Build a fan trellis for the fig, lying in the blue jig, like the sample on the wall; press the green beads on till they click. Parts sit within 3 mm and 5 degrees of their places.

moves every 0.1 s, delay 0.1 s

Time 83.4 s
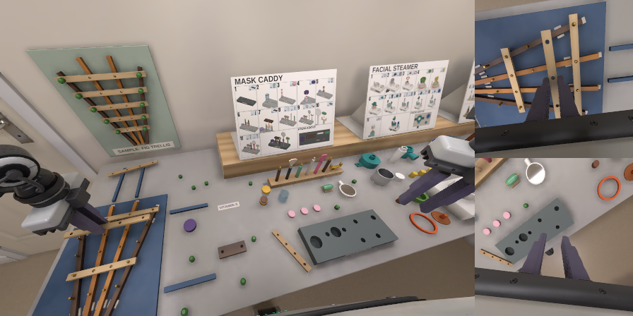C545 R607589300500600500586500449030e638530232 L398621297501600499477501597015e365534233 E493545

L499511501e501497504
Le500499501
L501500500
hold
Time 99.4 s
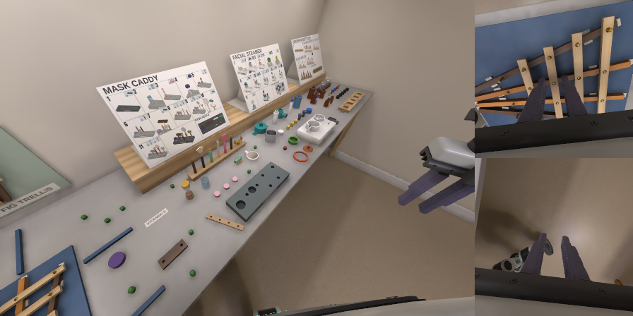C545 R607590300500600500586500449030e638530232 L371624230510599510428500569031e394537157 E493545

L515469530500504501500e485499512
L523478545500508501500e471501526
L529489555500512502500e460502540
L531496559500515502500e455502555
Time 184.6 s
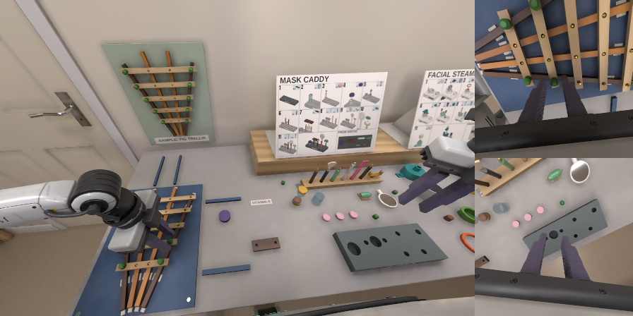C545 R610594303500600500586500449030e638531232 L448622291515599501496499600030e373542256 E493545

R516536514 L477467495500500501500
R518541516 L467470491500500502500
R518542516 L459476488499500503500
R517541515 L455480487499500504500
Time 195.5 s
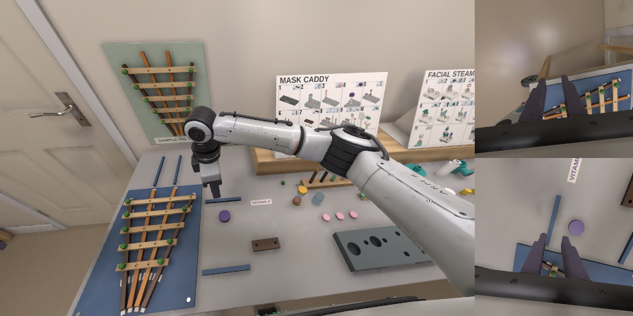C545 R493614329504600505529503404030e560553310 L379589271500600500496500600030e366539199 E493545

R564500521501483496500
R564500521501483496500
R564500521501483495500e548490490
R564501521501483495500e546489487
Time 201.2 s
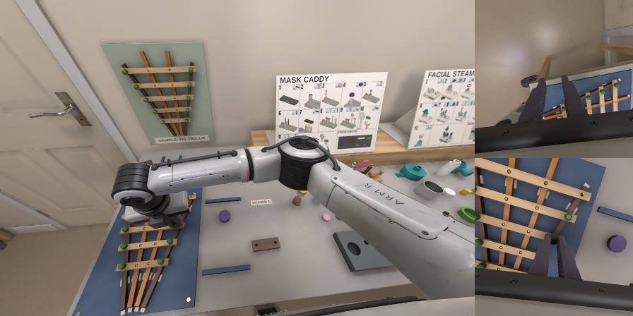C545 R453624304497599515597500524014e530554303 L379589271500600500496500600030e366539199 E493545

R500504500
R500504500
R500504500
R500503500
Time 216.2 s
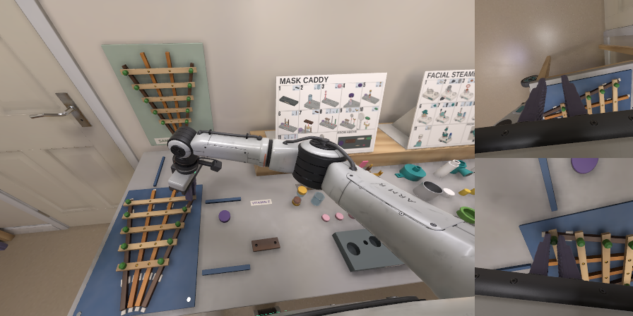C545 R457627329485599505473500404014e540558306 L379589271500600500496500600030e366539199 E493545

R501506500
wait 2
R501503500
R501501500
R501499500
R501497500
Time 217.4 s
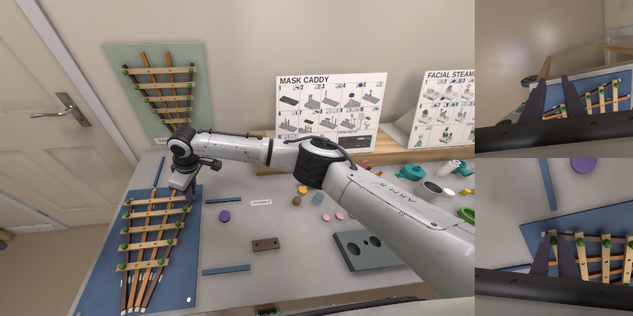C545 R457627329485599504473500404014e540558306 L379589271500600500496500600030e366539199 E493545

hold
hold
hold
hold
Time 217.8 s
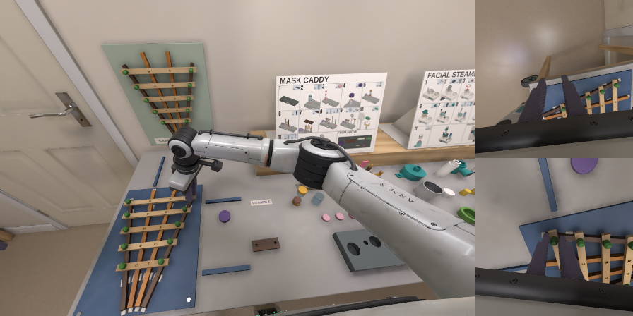C545 R458627329485599504473500404030e541558306 L379589271500600500496500600030e366539199 E493545

R499500500
hold
hold
hold
R501490499
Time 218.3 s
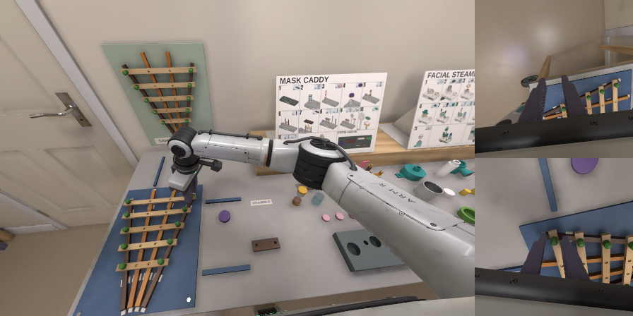C545 R457627329485599504473500404030e540558306 L379589271500600500496500600030e366539199 E493545

R503478497
R506468488499500498500
R507463477499500497540
R508463468499500496540e504481505
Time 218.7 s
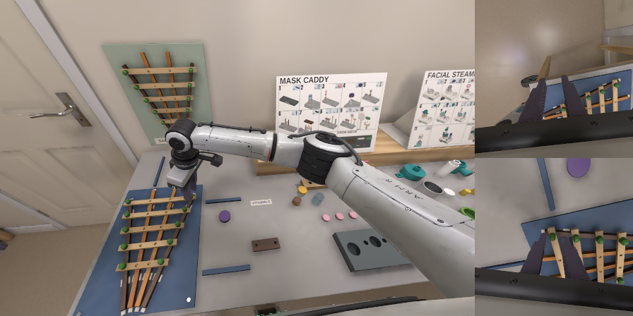C545 R459617325486599504473500404030e543553308 L379589271500600500496500600030e366539199 E493545

R509464463498500495540e500480504
R509465461498500494540
R508466460498500494540
R508467460497500494540
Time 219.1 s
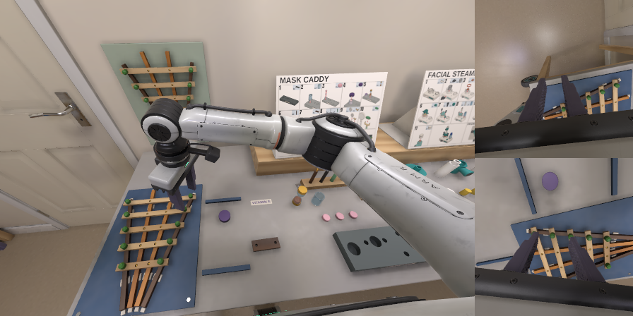C545 R463599307494600502473501404070e542544309 L379589271500600500496500600030e366539199 E493545

R508468462497500495540e493471500
R506474469498500496540e496470499
R505482478499500497540e497479499
R502491488499500499540e498490499
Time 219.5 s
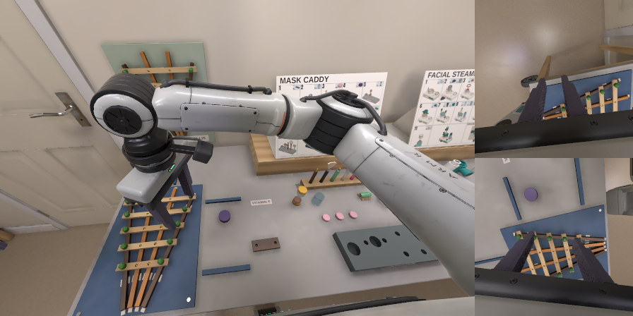C545 R466588295499600501472500404097e539534309 L379589271500600500496500600030e366539199 E493545

R501497496499500500520e500497500
Re500499500
hold
hold
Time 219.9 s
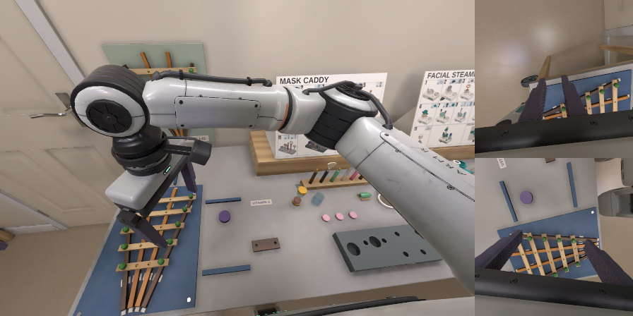C545 R467587293500600500473500404128e539533309 L379589271500600500496500600030e366539199 E493545

hold
hold
hold
hold
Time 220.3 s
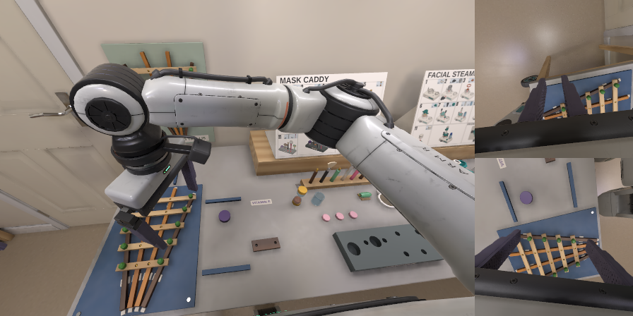C545 R467587293500600500472500404128e540533309 L379589271500600500496500600030e366539199 E493545

hold
hold
hold
hold
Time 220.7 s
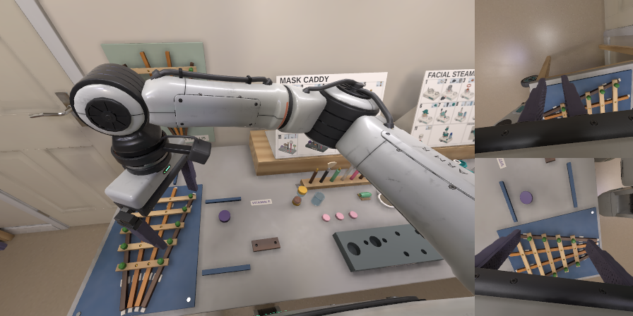C545 R467587293500600500472500404128e540533309 L379589271500600500496500600030e366539199 E493545

done
